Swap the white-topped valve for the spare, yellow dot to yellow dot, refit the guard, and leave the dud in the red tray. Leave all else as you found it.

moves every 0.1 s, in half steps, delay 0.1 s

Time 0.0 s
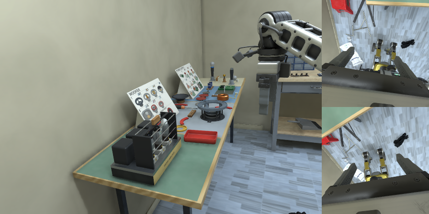C518 R608564474500600500559500581110e677531477 L573556398500600500559500581110e595535338

hold
R500498500 L500498500
R500490500e500488500 L500490500e500488500
R500478500e500476500 L500478500e500476500
R500466500e500464500 L500466500e500466500
R500458500e500460500 L500458500e500460500
R500448500e498456500 L500450500e501454504
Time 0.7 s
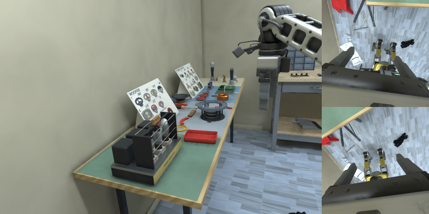C518 R608560474500600500559500581110e677527477 L573552398500600500559500581110e595531338

R500448500e496456499 L500448500e501454504
R500450500e498456498 L500450500e501456504
R500458500e500458500 L500458500e500458500
R500460500e502458500 L500460500e500458500
R500460500e500458500 L500458500e500458500
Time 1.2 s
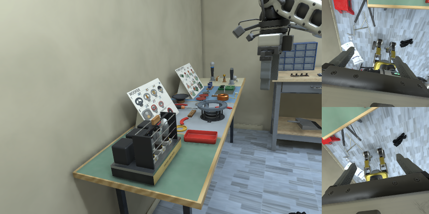C518 R608546474500600500559500581110e676515477 L573539398500600500559500581110e596519339

R500456500e500458500 L500456500e500458500
R500458500e500458500 L500460500e500458498
R500460500e500458500 L500460500e500458500
R500458500e500458500 L500458500e500458500
R500458500e500458500 L500456500e500458500
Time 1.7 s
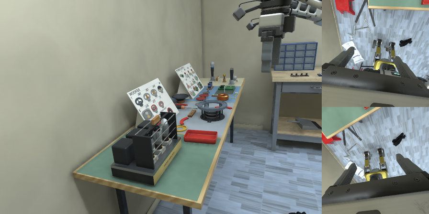C518 R608536474500600500559500581110e676504477 L573529398500600500559500581110e596508339

R500458500e500458500 L500458500e500458500
R500460500e500458500 L500460500e500458500
R500460500e500458500 L500460500e500458500
R500460500e500458502 L500460500e498460498
R500458500e500458502 L500460500e498458500
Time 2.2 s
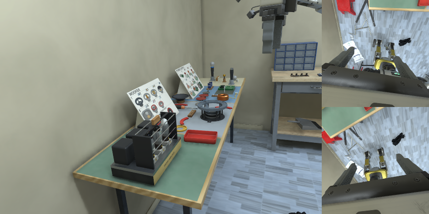C518 R608525474500600500559500581110e676493477 L573518398500600500559500581110e596496339

R500458500e500458500 L500460500e500458500
R500464500e502458500 L500464500e500460498
R500474500e504460503 L500474500e497464493
R500486500e504476503 L500486500e497478495
L500494500
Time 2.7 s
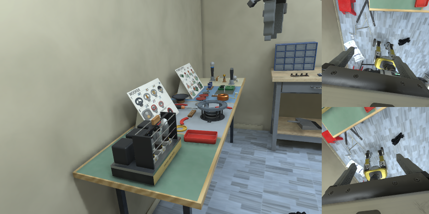C518 R608514473500600500559500581110e677482477 L573507398500600500559500581110e595486338

hold
hold
hold
hold
B502500493
B506500481
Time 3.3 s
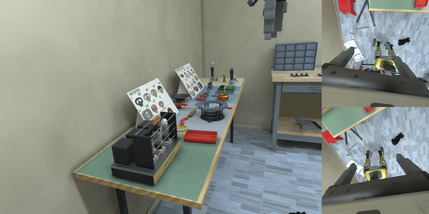C518 R608514473500600500559500581110e677481477 L573506398500600500559500581110e595485338

R499500504 B512500466
B516499453
R499500504 L497500506 B520499442
R502500502 L499500504 B523499433
L502500502 B525499428
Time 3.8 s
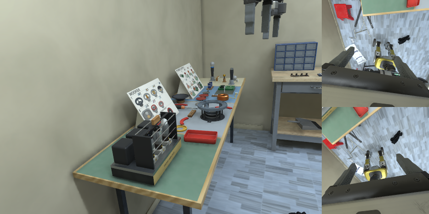C518 R614514486500600500569500572110e683481480 L569506416500600500569500572110e583485354

B525498426
R502500500 B524498427
B523498430
B521499437
B518499448
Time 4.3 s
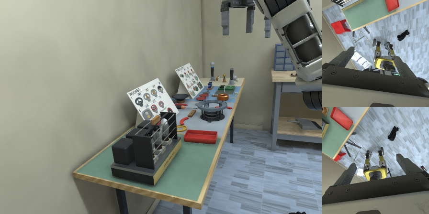C518 R631514508500600500586500551110e696481484 L568506452500600500586500551110e566485388

B513499460
R498498498 B508499474
L501498496 B504500489
R496500497 L499500494 B506500503
R496500497 L497500495 B515501516
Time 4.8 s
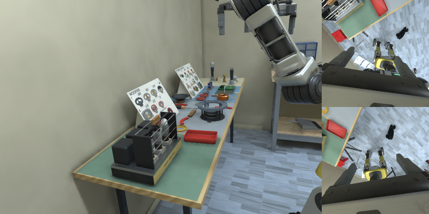C518 R641514516500600500592500539110e702481484 L572506470500600500592500540110e561485407

B527501528
B539501539
R495502505 L495502505 B549502548
B557503556
B562504562
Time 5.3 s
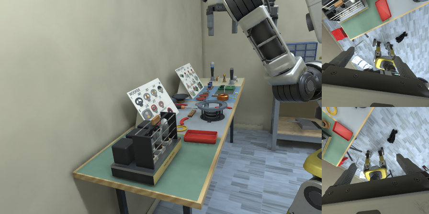C518 R623514527500600500587500550110e687481503 L560506473500600500587500550110e555485409

B565504566
B567504567
L500500498 B566504566
B562504563
B557503557
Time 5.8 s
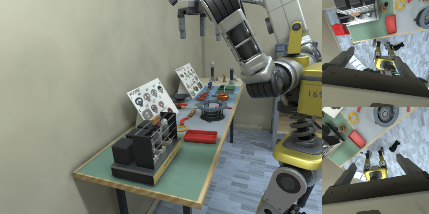C518 R580514546500600500573500569110e648481537 L531506478500600500572500569110e542485415

B550502550
B540502541
B529501531
B518500519
R506498499 L504498499
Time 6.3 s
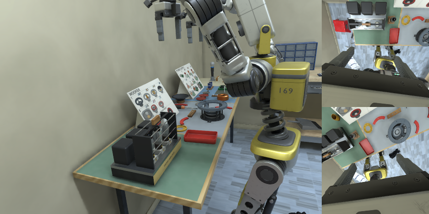C518 R548514552500600500560500580110e615481555 L511506477500600500560500580110e533485416

L504498503
hold
hold
hold
hold
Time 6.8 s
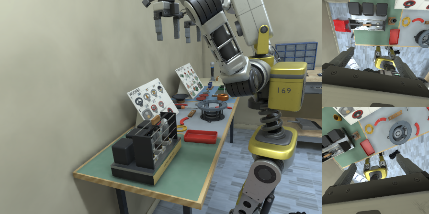C518 R545514552500600500559500581110e613481556 L510506476500600500558500581110e532485417

hold
hold
hold
R497510493502498502497e501504508 L496510499500494500495
R493522483503494505487e503508519 L494522497500484500481e489510490
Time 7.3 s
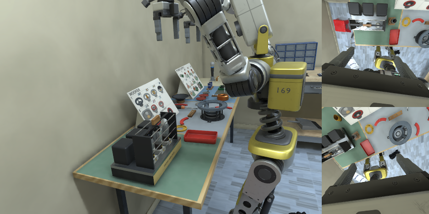C518 R544514552500600500559500581110e613481556 L509506477500600500558500581110e532485417

R483540467506488511500e504512527 L488538496500472500500
R475556453510482516487e504508523 L483554495500460500481e485518477
R471572441513478520500e500510522 L481566493500448500500e486518473
R468578432512476524490 L479572493500442500482
R467582430510476524500 L475582492500442500500
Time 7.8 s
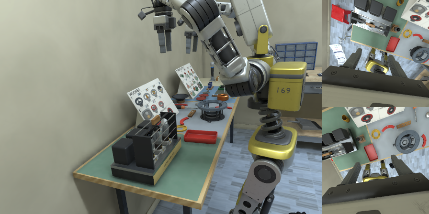C518 R539528541486599508546500589074e614483562 L505520475500600500527500596058e529488412

R467584430508478524488 L475590490500444500482e476532474
R465584428508478524500 L473590490500442500500e474536476
R463582425508476524500 L473586492500440500500e483526481
R465582426506476525500 L475582492500440500500
R465582428506476525500e463492450 L477584492500442500500
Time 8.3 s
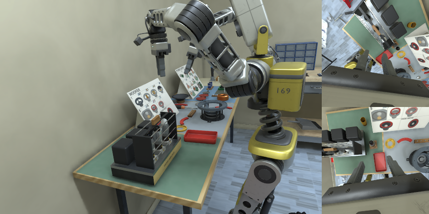C518 R531548523465593511528500596062e608483558 L499541473500600499479501598036e525495407

R465582428504476525500e460492433 L475588492500442500500
R465582428504478525500e452500430 L473592490500442500500
R465582428502478527500e441514440 L475586490502442502500
R465580428500476526500e434526445 L477576492502442502500
R470574432500476524500e429540464 L481566495500446500500
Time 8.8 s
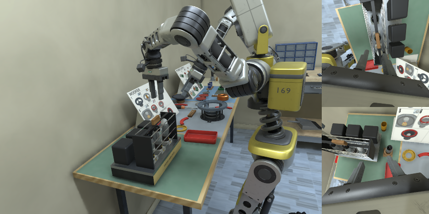C518 R521572502441581503505500600062e596483542 L492566470500600500428500569036e521498406

R473562441500480522500e427556490 L483560495500452500500
R479542456499486518500e437554512 L486546496500466500500
R486524473498492512500 L490528496500478500500
R494510487499496506500 L496512499
hold
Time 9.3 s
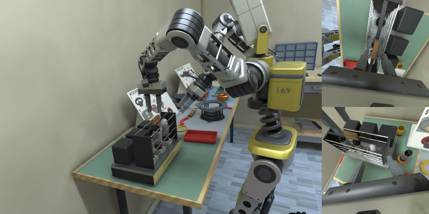C518 R516585490430572494491500600062e580495539 L488578469501600500410501543036e518499408

hold
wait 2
L500508500
L502518498
L502534498500500502500
L502546498
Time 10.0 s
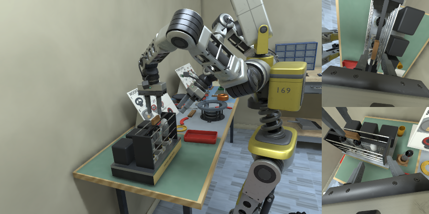C518 R516585489430571493491500600062e579496538 L488580469500600500409500542036e518500409

L500544500
L500534500
L500524500
L500516498
L500508500
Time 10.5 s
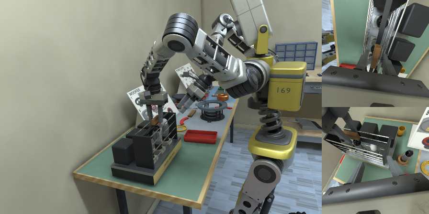C518 R516585489430571493491500600062e579496538 L489590469500600500409500542036e515502411

hold
hold
L500500500500500500464
hold
hold
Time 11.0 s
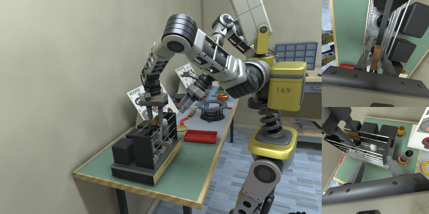C518 R516585489430571493491500600062e579496538 L489591469499600500409500542036e515502411

hold
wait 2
L500488500
L500476498
R500500500 L497456495
L493440491
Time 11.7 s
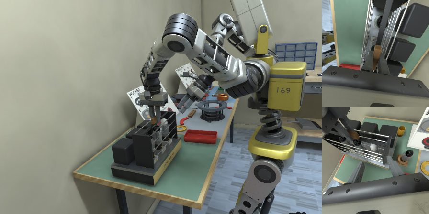C518 R516585489430571493491500600062e579496538 L489589469500600500409500542014e515502410

L493418491
L495400493
L498390498
R500500500 L498392502e516494488
R494506501e491512507 L489404504500494500500e506496499
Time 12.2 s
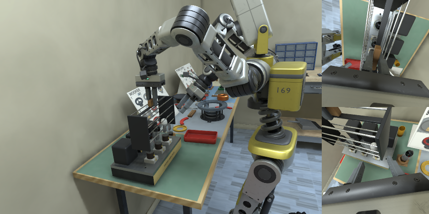C518 R516585489430571493491500600062e579496538 L487570467500600500409500542014e522497405

R486516500e480524513 L472422508500486500500e494496515
R472530498e464548521 L440454519500472500500e470506536
R460542496e453568525 L413484527500460500500e453518553
R452548494e453580527 L404500529500456500500e450522561
R456546497e459580526 L413500527500460502500e460518560
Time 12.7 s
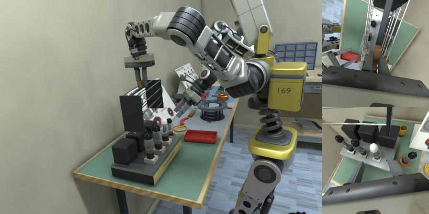C518 R511591489430571493491500600062e573505542 L476550470500600500403500524014e517499412

R470532497e473562518 L438498519500470502500e470516546
R482520497e484538512 L464498512500480502500e479516527
R492508499e493518505 L483498503
R498502500
L500498500
